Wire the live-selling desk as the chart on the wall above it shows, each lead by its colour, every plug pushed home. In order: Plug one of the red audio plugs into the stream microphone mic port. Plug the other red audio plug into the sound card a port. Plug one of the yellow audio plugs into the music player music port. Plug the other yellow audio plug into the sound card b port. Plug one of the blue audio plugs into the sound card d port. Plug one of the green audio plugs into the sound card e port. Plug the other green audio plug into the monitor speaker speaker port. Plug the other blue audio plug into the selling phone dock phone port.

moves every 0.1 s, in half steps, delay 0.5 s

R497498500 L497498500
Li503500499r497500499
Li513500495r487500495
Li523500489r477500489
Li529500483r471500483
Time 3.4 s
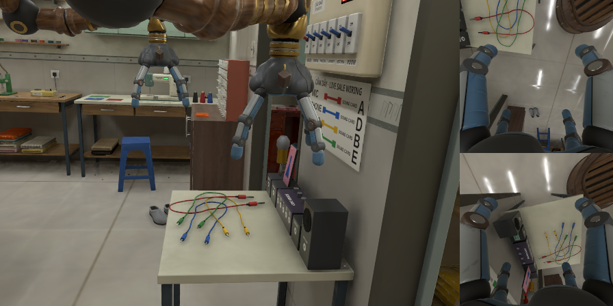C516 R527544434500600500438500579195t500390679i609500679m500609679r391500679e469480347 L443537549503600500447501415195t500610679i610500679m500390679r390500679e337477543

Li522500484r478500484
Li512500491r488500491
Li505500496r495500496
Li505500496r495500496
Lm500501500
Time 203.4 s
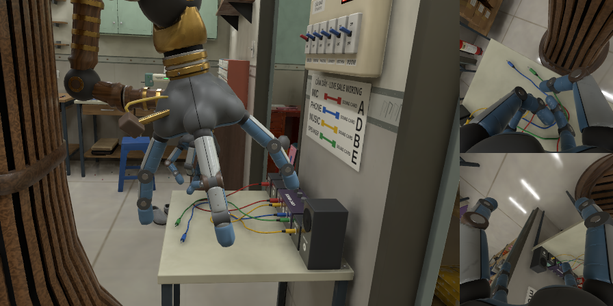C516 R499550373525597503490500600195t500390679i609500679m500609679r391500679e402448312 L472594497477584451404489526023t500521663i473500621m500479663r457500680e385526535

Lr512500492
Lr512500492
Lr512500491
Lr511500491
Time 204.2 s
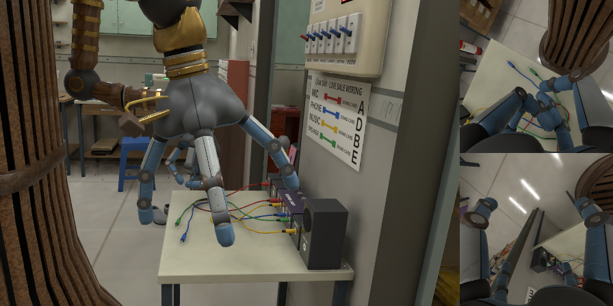C516 R499550373525597503490500600195t500390679i609500679m500609679r391500679e402448312 L472594497477584451404489526022t500521664i474500613m500479663r489500663e385526535

L487530475497490500500r508500489
L482540466496486499500r508500489
L479548463496486499500r508500489
L481548464497486500500r507500490
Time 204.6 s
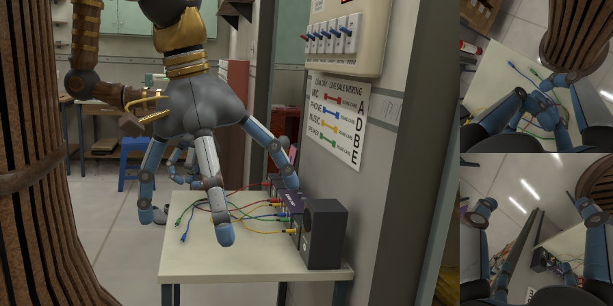C516 R499550373525597503490500600195t500390679i609500679m500609679r391500679e402448312 L472594497477583450404489526023t500522663i474500613m500479663r503500652e385526535

L485544468497488500500r507500490e485496487
L490540475496490499500r507500490
L495534485497492497500r507500490
L495526490498494499500r507500489
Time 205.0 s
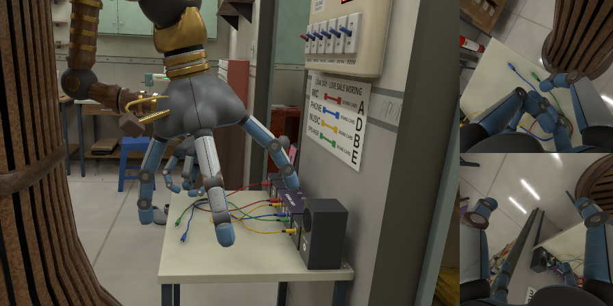C516 R499550373525597503490500600195t500390679i609500679m500609679r391500679e402448312 L470600491479582447403488520023t500521663i474500611m500479663r511500643e382525534

L497518495
L498512499r507500489
L497508500
L497506500
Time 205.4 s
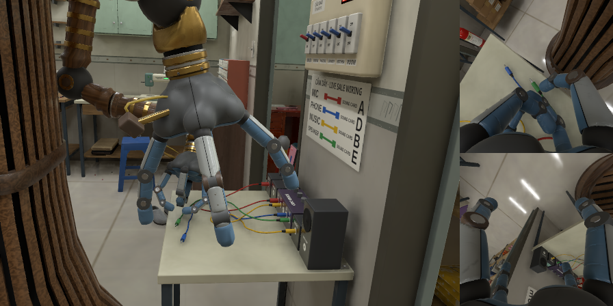C516 R498550373525597503490500600195t500390679i609500679m500609679r391500679e402448312 L467610484483581443401488512023t500521663i473500610m500479663r514500640e380525532

Lr507500488
hold
hold
hold
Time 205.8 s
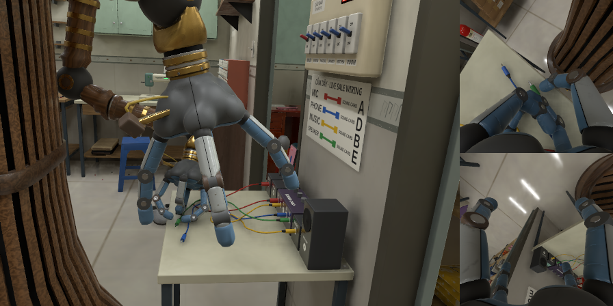C516 R499550373525597503490500600195t500390679i609500679m500609679r391500679e402448312 L467615482485580442401488509023t500522663i473500610m500479663r514500640e380525532

L499502502
hold
hold
Lt500491502m499506500
Lt500491503
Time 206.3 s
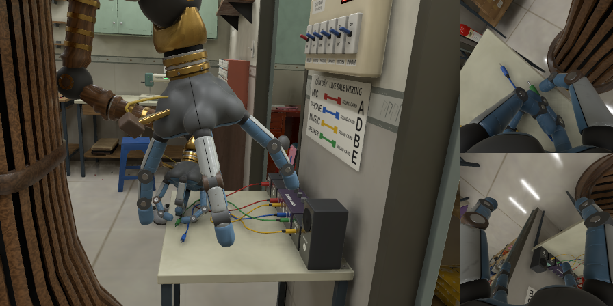C516 R499550373525597503490500600195t500390679i609500679m500609679r391500679e402448312 L467616482486580442401489509022t500521663i473500610m501480662r515500639e380525532

Lt500489501m499506501
L497500500t500487497m499510493
Lt500490501m499511491
Lt500485494
Lt500484491m499512491
Lt500481486
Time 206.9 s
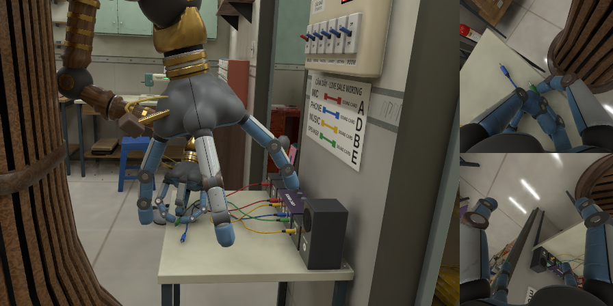C516 R499550373525597503490500600195t500390679i609500679m500609679r391500679e402448312 L467616482485580442401489509009t500513665i473500610m501484663r515500639e380525532

Lt500481486
hold
Lt500482485
Lt500482485
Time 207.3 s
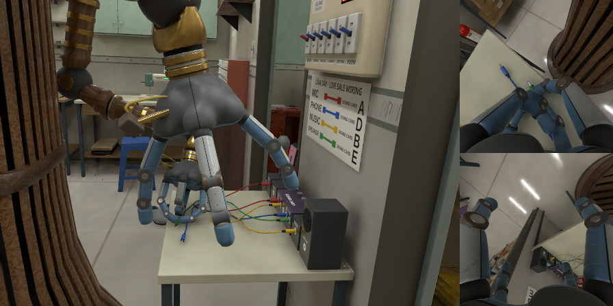C516 R498550373525597503490500600195t500390679i609500679m500609679r391500679e402448312 L467615482485580442401488509003t500505667i473500610m501482664r515500639e380525532

hold
hold
L503502500
L503494500500496500500
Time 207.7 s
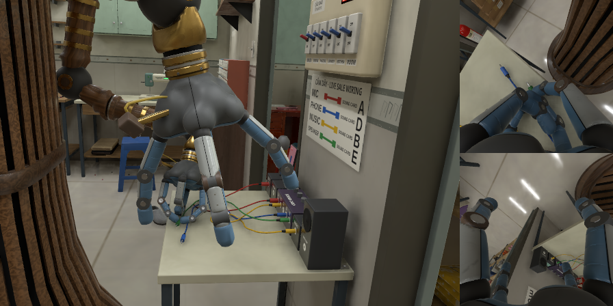C516 R498550373525597503490500600195t500390679i609500679m500609679r391500679e402448312 L467615482485580442401489509002t500501666i473500610m500480665r515500639e379525532

L502484501500492500500
L499472502501484498500
L497464500501474498500
L505468494501466498500
L521478482501464496500
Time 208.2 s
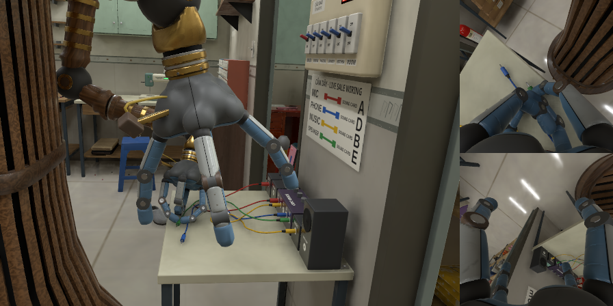C516 R498550373525597503490500600195t500390679i609500679m500609679r391500679e402448312 L467615482485580442401489509002t500501667i473500610m500479666r515500639e379525532

L535488472501464496500
L544494467501464498500
L547498464501464498500e503502503
L549498465503464497500e505502507
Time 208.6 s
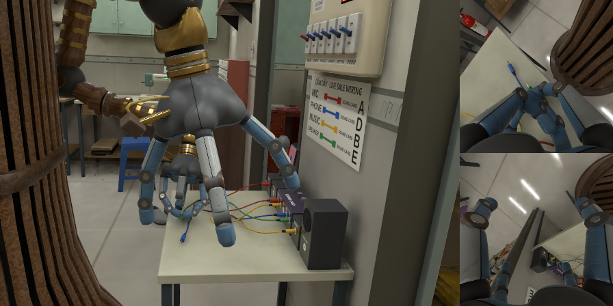C516 R499550373525597503490500600195t500390679i609500679m500609679r391500679e402448312 L468609482495581442401489493002t500499666i473500610m499477667r515500639e370522529

L547498464503464497500e507502495
L547496464501464496500e513504501
L547496461501464496500e519506506
L547498461503464497500e522504496
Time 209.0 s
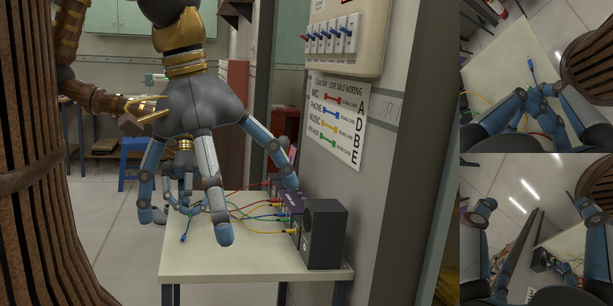C516 R498550373525597503490500600195t500390679i609500679m500609679r391500679e402448312 L477607475512582444406491466001t500498665i473500610m499477667r515500639e369522527

L548498463503464497500
L548496463503464497500
L548496463504464498500
L548496463504464498500
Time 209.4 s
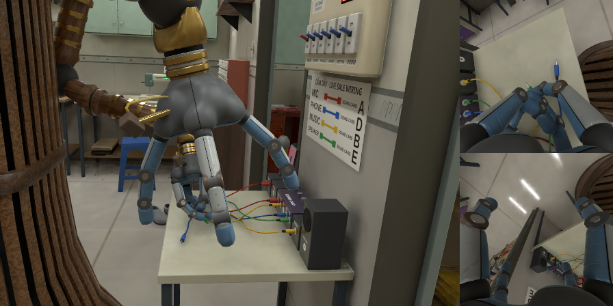C516 R499550373525597503490500600195t500390679i609500679m500609679r391500679e402448312 L487606468526583450417492445002t500499666i473500610m499477667r515500639e371522527

L548498463501464498500
L547498461501466498500
L543496466503468500500
L535496475503474500500
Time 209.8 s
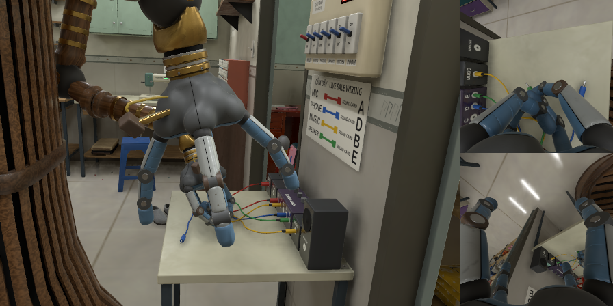C516 R499550373525597503490500600195t500390679i609500679m500609679r391500679e402448312 L499606460539583461435494424002t500498666i473500610m499477667r515500639e377523525

L530498481501478498500
L526500483500480500500
L526500483500482500500e615488529
L527498478502482501500e605482507
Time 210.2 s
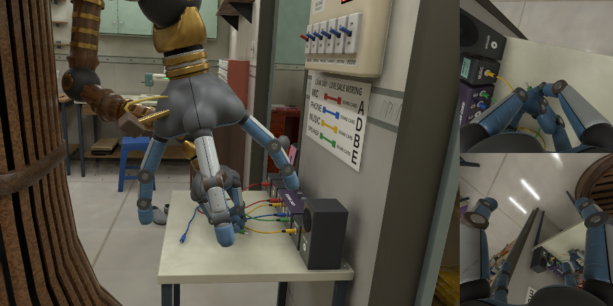C516 R498550373525597503490500600195t500390679i609500679m500609679r391500679e402448312 L512606450548584476461496408001t500497665i473500610m499476667r515500639e396526526

L527496475500480503500e599478490
L531494477499478502500e592474479
L534496476502476501500
L536496473502476501500
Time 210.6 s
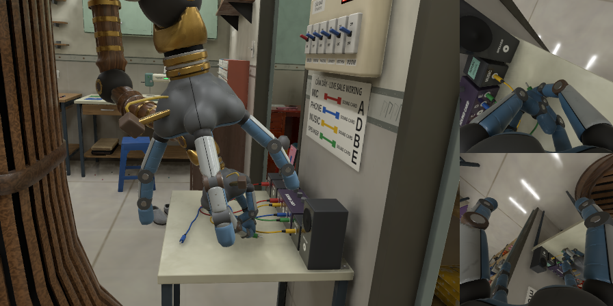C516 R499550373525597503490500600195t500390679i609500679m500609679r391500679e402448312 L519606446552584487478499402002t500498665i473500610m499476667r515500639e420525535

L542496473502476501500
L544498477500476503500e553464430
L534500485499486502500e529476446
L520502496e512488471
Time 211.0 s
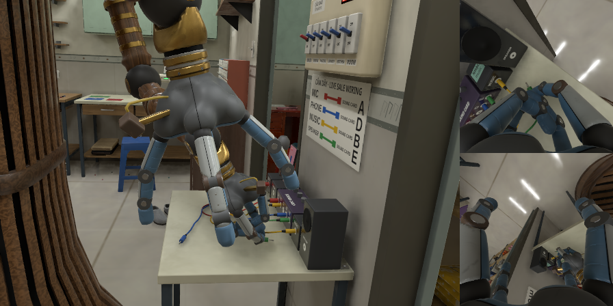C516 R499550373525597503490500600195t500390679i609500679m500609679r391500679e402448312 L525606442553585495492499400002t500498665i473500610m499476667r515500639e435522532

L510500504498500499500e505494488
Le504498493
L497498503500500500500
hold
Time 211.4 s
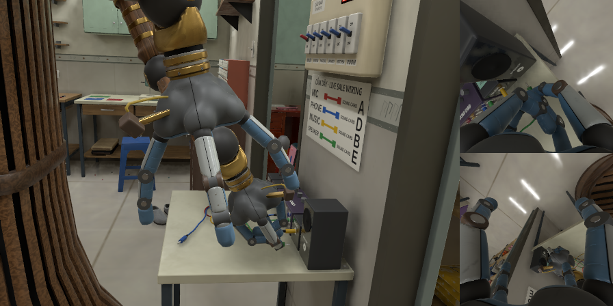C516 R499550373525597503490500600195t500390679i609500679m500609679r391500679e402448312 L535606436552585507511501401002t500498665i473500610m499476668r515500639e451514519

hold
L500498500
L508496497499498502500
L515496495499496502500t500484486e513488476
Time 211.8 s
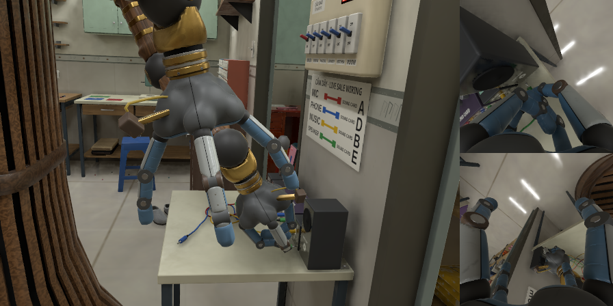C516 R498550373525597503490500600195t500390679i609500679m500609679r391500679e402448312 L538606436552585507513500401001t500497665i473500610m499476668r515500639e452512516

L517496499e507490477
L511498502t500483485e504494483
L510496504e508494488
L506498502t500483485
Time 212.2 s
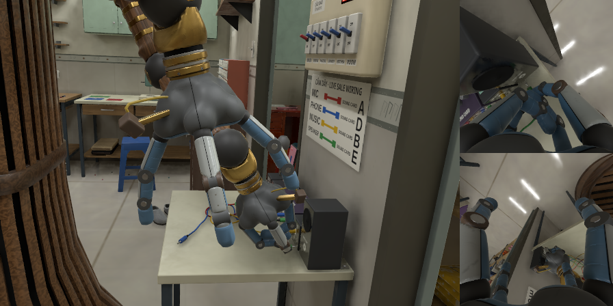C516 R499550373525597503490500600195t500390679i609500679m500609679r391500679e402448312 L538606435551585507513501401002t500498665i473500610m499476668r515500639e453511515

hold
hold
hold
L503498503
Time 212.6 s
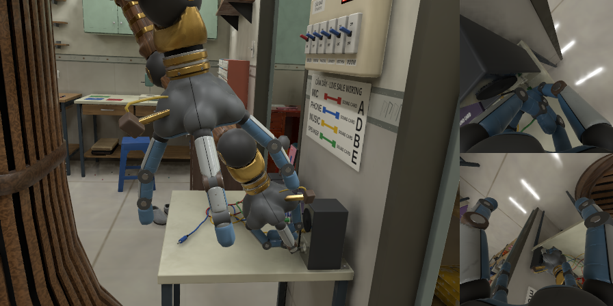C516 R499550373525597503490500600195t500390679i609500679m500609679r391500679e402448312 L542606435551586508515501401001t500496666i473500610m499475668r515500639e454510512

L506498502
L506498505
L506496508
L506496505
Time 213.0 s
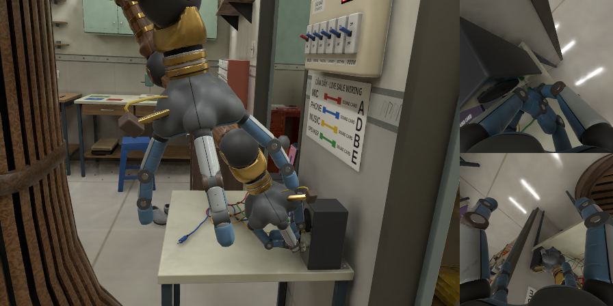C516 R498550373525597503490500600195t500390679i609500679m500609679r391500679e402448312 L543606435551586508515500401001t500495666i473500610m500475668r515500639e454510512

L504496501
hold
L504496498
L505498497
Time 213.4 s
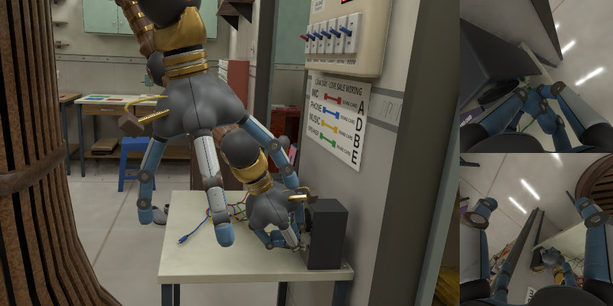C516 R498550373525597503490500600195t500390679i609500679m500609679r391500679e402448312 L543606435551586508515500401001t500495666i473500610m500474669r515500639e454510512

L504500498
L502502501
L499502502
hold
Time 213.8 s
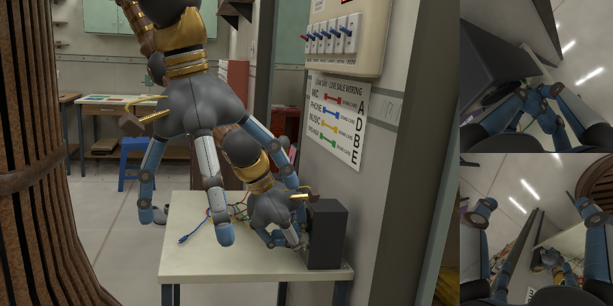C516 R499550373525597503490500600195t500390679i609500679m500609679r391500679e402448312 L544606435551586508515500401000t500493664i473500610m499473669r515500639e455510512

L496500502
hold
hold
L499498502
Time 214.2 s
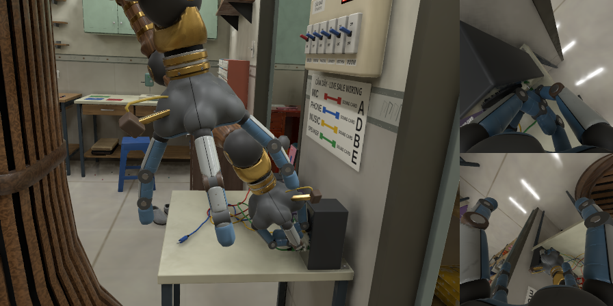C516 R499550373525597503490500600195t500390679i609500679m500609679r391500679e402448312 L545606435551586508515500401000t500490661i473499609m498477667r515498639e455509511

hold
hold
hold
hold
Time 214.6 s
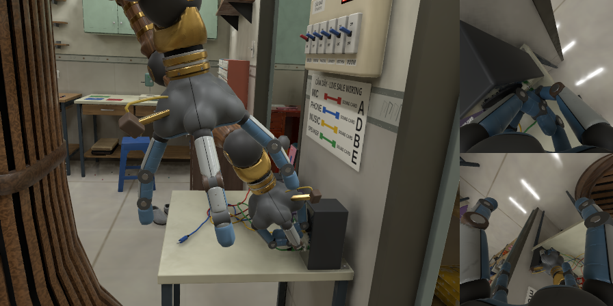C516 R499550373525597503490500600195t500390679i609500679m500609679r391500679e402448312 L545606435551586508515500401000t500490661i473499608m499477667r515498638e455509511

Lt500509507m502500503
Lt500510505
Lt500510504i501500505m501499503
Lt500510504m501498503
Lt500511503
Lt500511503m500499503
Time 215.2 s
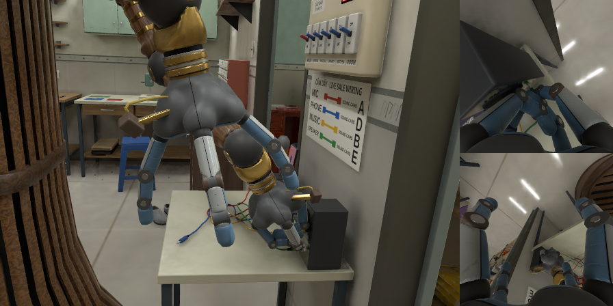C516 R499550373525597503490500600195t500390679i609500679m500609679r391500679e402448312 L545606435551586508515500401000t500491662i473500608m498477667r515499638e455509511

Lt500511503m499499503
Lt500511502
Lt500511502m498498503
Lt500511501m498497503
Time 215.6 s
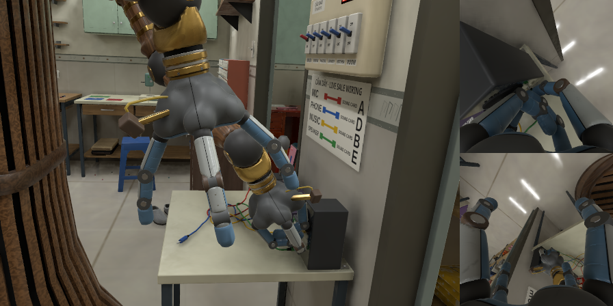C516 R499550373525597503490500600195t500390679i609500679m500609679r391500679e402448312 L545606435551586508515500401008t500503667i473500609m500476671r515499639e455509511

Lt500511501m498495503
Lt500510501m499494504
Lt500507500m501493503
Lt500504500m502497501
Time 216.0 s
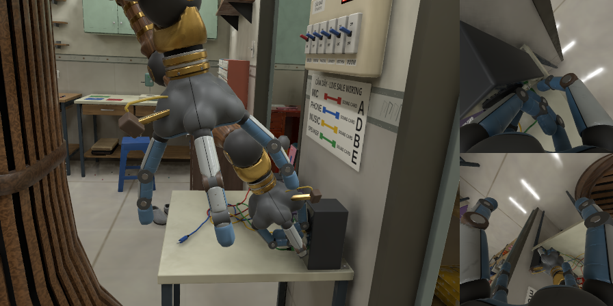C516 R499550373525597503490500600195t500390679i609500679m500609679r391500679e402448312 L545606435551586508515500401025t500518670i473500609m500474675r515499639e455509511

L497496503t500502501m501501500
Lm501502499
Lt500502502m500502499
Lt500502502
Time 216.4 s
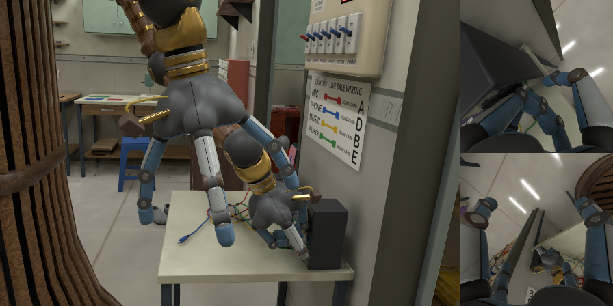C516 R499550373525597503490500600195t500390679i609500679m500609679r391500679e402448312 L545606435551586508515500401044t500531672i473500609m498467679r515499639e455509511

Lt500503503
hold
L495498503500500497500
L489500504501502493500
L482502506502504486500e468518504
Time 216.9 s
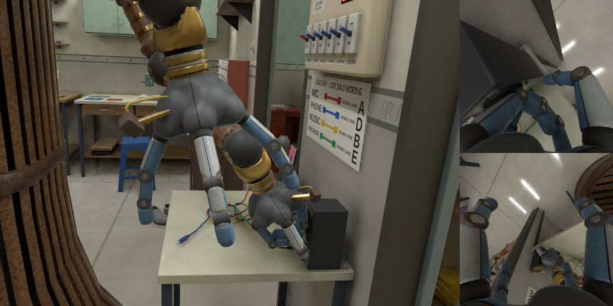C516 R499550373525597503490500600195t500390679i609500679m500609679r391500679e402448312 L545606435551586508515500401050t500537675i473500609m500467679r515499639e455510512

L475502507503506479500e452526509
L471504506501506477500e453526512
L479502506501506480500e459518504
L488502505502504489500e473510498
hold
L497498503500500497500
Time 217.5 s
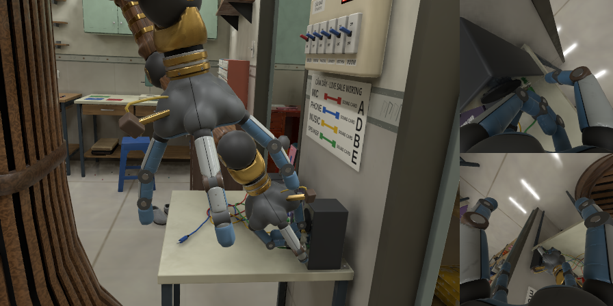C516 R499550373525597503490500600195t500390679i609500679m500609679r391500679e402448312 L543606436557582508513500401051t500538676i473500609m500467679r515499639e448514514

L497498503
hold
Lt500495505m500507500
Lm500514494
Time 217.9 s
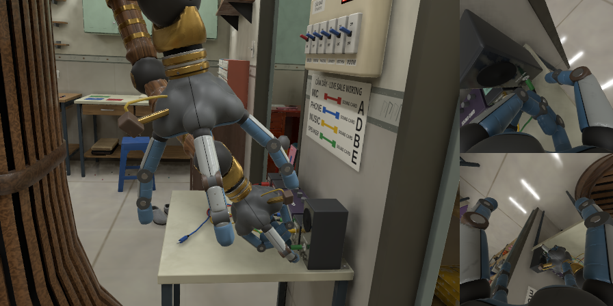C516 R498550373525597503490500600195t500390679i609500679m500609679r391500679e402448312 L539607436566575506509500400051t500538676i473500609m500467679r515499639e442517515

Lt500495505m500514494
Lt500489500m500514493
Lt500485497m500513492
L499498502t500482495m500513492
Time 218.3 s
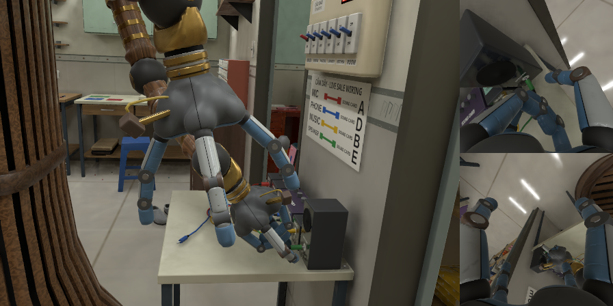C516 R499550373525597503490500600195t500390679i609500679m500609679r391500679e402448312 L540607436566574506509500400051t500538676i473500609m500467679r515499639e441517515

Lt500482493m500512492
Lt500482491m501512491
Lt500481489m501512491
Lt500479487
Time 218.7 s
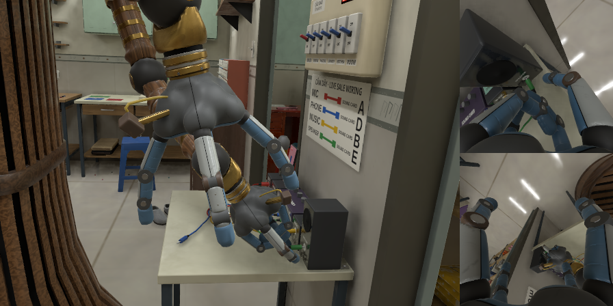C516 R499550373525597503490500600195t500390679i609500679m500609679r391500679e402448312 L539607436566574506510500400029t500530682i473500609m500482674r515499639e441517515

Lt500481488
Lt500484489m500516489
Lt500486490m500518488
L503496500
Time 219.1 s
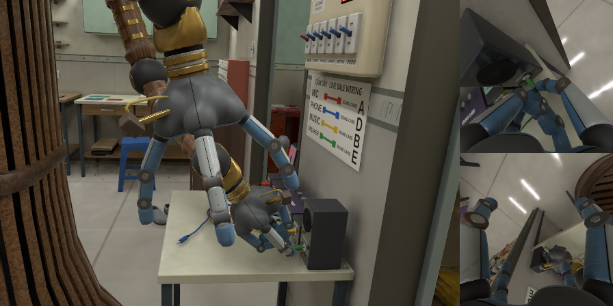C516 R499550373525597503490500600195t500390679i609500679m500609679r391500679e402448312 L539607437566574506510500400002t500510676i473500609m500489669r515499639e441517515

L509496502
L514494502
L520494504
L522494506
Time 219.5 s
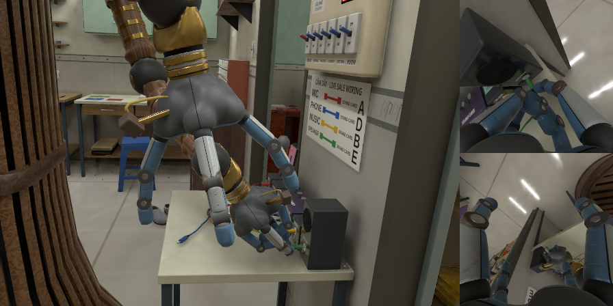C516 R499550373525597503490500600195t500390679i609500679m500609679r391500679e402448312 L539607437566574507510500400001t500506675i473500609m500486670r515499639e441517515

L523494507
L522496506
L514496502
L516496500
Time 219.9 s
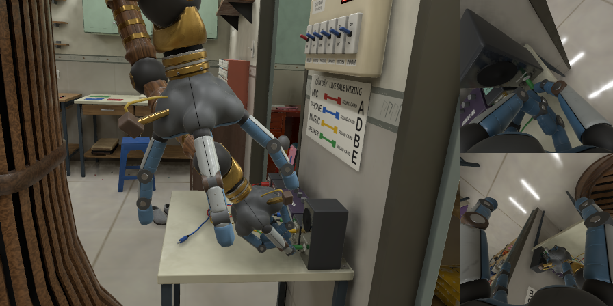C516 R498550373525597503490500600195t500390679i609500679m500609679r391500679e402448312 L540607436566575506510500400000t500505675i473500609m498485671r515499639e442517515

L516496500
L510496501
L502496501
L497496503
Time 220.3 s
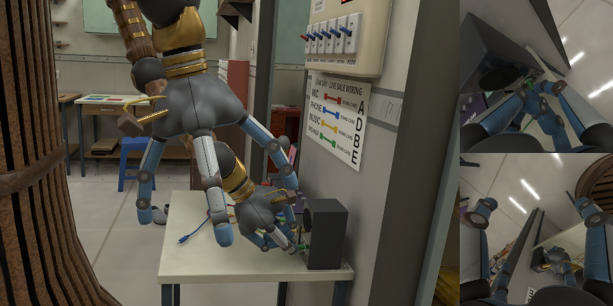C516 R498550373525597503490500600195t500390679i609500679m500609679r391500679e402448312 L542606437566575506509500400000t500505674i473500609m497485671r515499639e443516515

hold
hold
hold
Lt500511504m500494500
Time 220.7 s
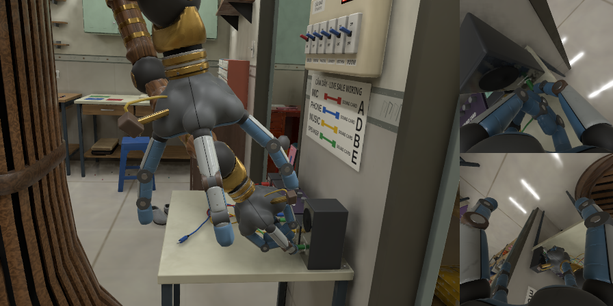C516 R498550373525597503490500600195t500390679i609500679m500609679r391500679e403448312 L542606437566575506510500400000t500505674i473500609m498485671r515499639e443516515

Lm501494500
Lt500511503m502494500
Lt500511503m502491502
Lt500511502m500491505
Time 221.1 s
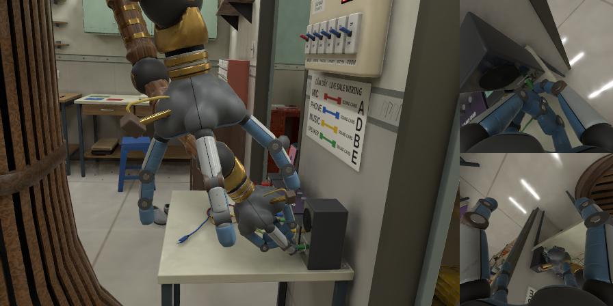C516 R499550373525597503490500600195t500390679i609500679m500609679r391500679e402448312 L541606437566575506510500400001t500505674i473500609m498485671r515499639e442517515

Lt500510501m500497503
Lt500504500m500502502
Lt500499498m500503501
Lt500497498m500501502
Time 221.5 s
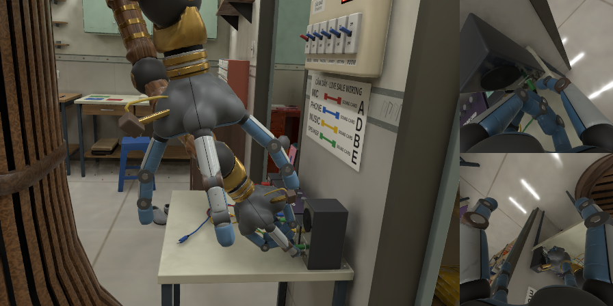C516 R499550373525597503490500600195t500390679i609500679m500609679r391500679e402448312 L542606437566574506510500400016t500515678i473500609m499480670r515499639e442516515

Lt500497498m500499503
Lt500497498m500498503
Lt500497497m500498502
Lt500497497
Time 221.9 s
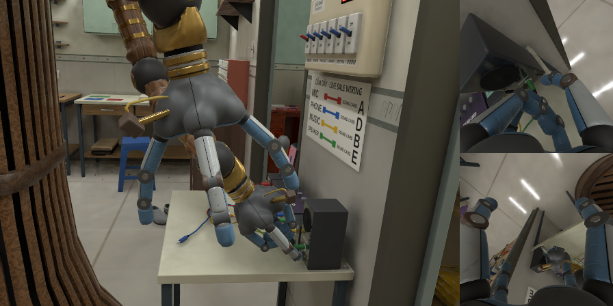C516 R499550373525597503490500600195t500390679i609500679m500609679r391500679e402448312 L542606437567574506510500400033t500527679i473500609m500474674r515499639e442517515

L492494501t500497497
L486490501t500496497
L476482500t500496497
L466476500500502500500
L461472506500508503500t500499499
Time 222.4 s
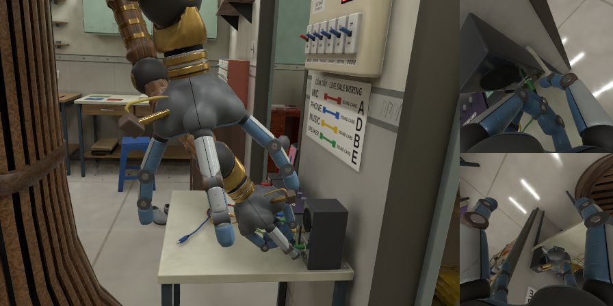C516 R499550373525597503490500600195t500390679i609500679m500609679r391500679e402448312 L542606437566574506510500400028t500521675i473500609m500473678r515499639e442517515

L460468513501514508500
L462468520499520513500t500501501
L463468524501524517500t500500499
L464468527501526517500t500499498
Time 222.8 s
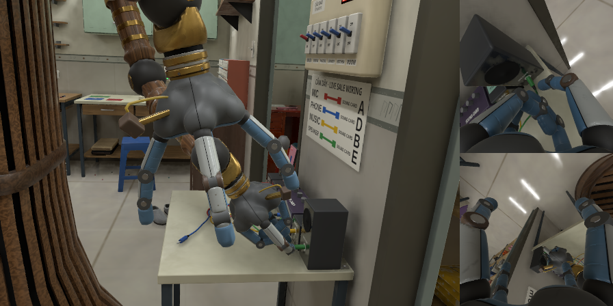C516 R499550373525597503490500600195t500390679i609500679m500609679r391500679e402448312 L537603436566575506509500400024t500516671i473500609m500473678r515499639e438519517

L465468525502528515500t500500498
L465468525504528517500t500500498
L466468524504526517500t500499498
L470474519504520514500t500498497
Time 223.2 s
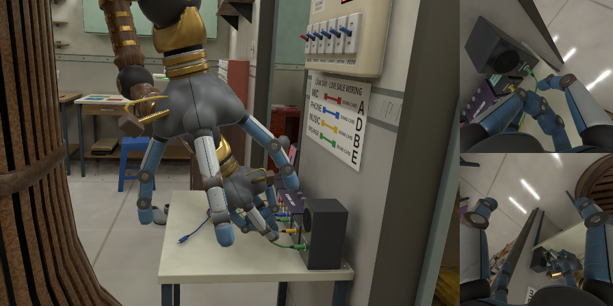C516 R498550373525597503490500600195t500390679i609500679m500609679r391500679e402448312 L528596439559581496494500400024t500517671i473500609m500473678r515499639e426523526

L480482514505514510500t500498497
L489492506503508505500
hold
hold
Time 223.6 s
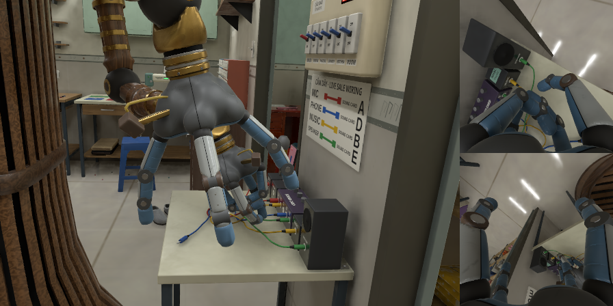C516 R499550373525597503490500600195t500390679i609500679m500609679r391500679e402448312 L521590444548587488475500403023t500516668i473500609m500473678r515499639e418525530

L497498503
L496498505500502500500t500495498i515500536m500518485r487501518
L489498509500512500500t500501498i579500576m500511487r416501548
L481498515500524500500t500507498i660500554m500501490r341500515
